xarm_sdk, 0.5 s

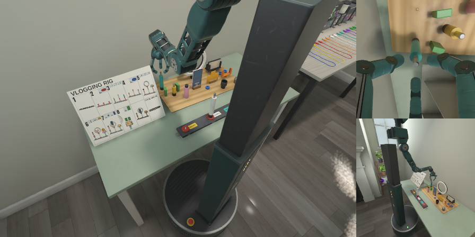R 534 -170 163, 0 1 -100, -71 70 0, 43, tips 0 -30 153, 26 15 152, -26 15 152. Base. Camera -230 463 846, 46 -47 -76, -72 -70 0
arm.set_servo_cartesian([534.4, -170.0, 162.9, 179.7, 0.1, -134.8])
arm.set_gripper_position(248)
arm.move_thumb(0.0, -30.1, 152.6)
arm.move_index(25.6, 14.8, 152.0)
arm.move_middle(-26.0, 15.0, 152.3)
base.move(0.0, 0.0, 0.0)

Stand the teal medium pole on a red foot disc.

arm.set_servo_cartesian([535.2, -169.8, 93.5, 179.5, 0.0, -134.5])
arm.move_thumb(0.0, -29.8, 152.0)
arm.move_index(25.3, 14.9, 151.9)
arm.move_middle(-25.5, 14.4, 152.6)
base.move(-0.1, 0.0, 0.0)
